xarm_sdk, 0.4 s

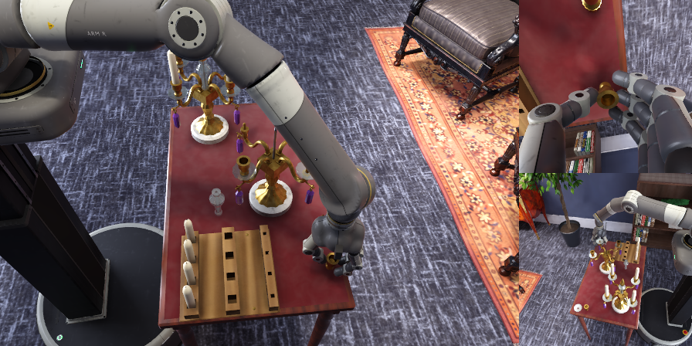R 686 -306 56, 6 -2 -100, 96 -29 6, 24, tips 0 -22 175, 30 18 177, 0 25 178, -30 17 177. Base. Camera 421 -699 917, 12 62 -78, 98 -17 2
arm.set_servo_cartesian([685.7, -306.1, 56.1, 176.7, 0.0, 73.3])
arm.set_gripper_position(133)
arm.move_thumb(0.0, -22.1, 175.5)
arm.move_index(30.3, 17.9, 177.3)
arm.move_middle(0.0, 25.0, 178.4)
arm.move_ring(-30.3, 16.8, 176.7)
base.move(0.0, 0.0, 0.0)

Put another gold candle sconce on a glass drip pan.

arm.set_servo_cartesian([673.8, -271.9, 153.8, 176.6, -0.5, 73.4])
arm.set_gripper_position(51)
arm.move_thumb(0.0, -17.5, 174.1)
arm.move_index(30.3, 17.8, 177.3)
arm.move_middle(0.0, 18.4, 176.4)
arm.move_ring(-30.3, 16.4, 176.6)
base.move(0.2, 0.0, 0.0)
